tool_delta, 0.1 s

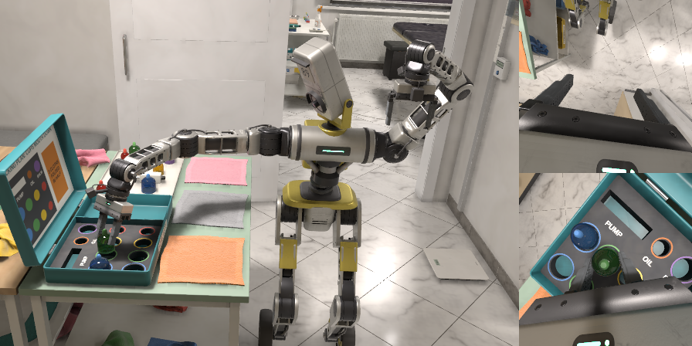R -417 865 1309, -23 91 -33, -82 0 57, 46. L 471 514 1467, 0 100 0, 100 0 -1, 110. Base. Camera 955, 2 43 90, 100 -5 0

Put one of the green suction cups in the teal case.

R495501512501500500497 L500500500 B500500500
